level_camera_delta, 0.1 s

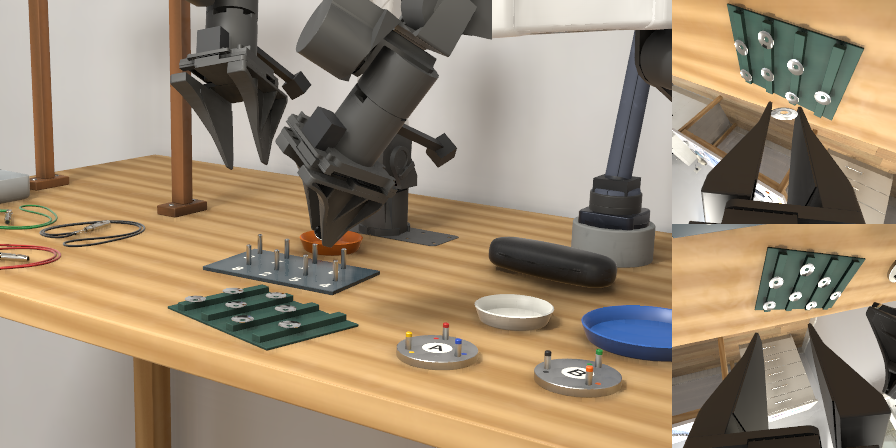R -94 205 1211, 1 87 -48, 91 -20 -35, 40. L -4 253 1071, -55 82 17, 46 46 -76, 21. Camera 350, 0 22 97, 100 -2 0

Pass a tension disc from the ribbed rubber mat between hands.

R505497498486495501500 L501488503514499503497
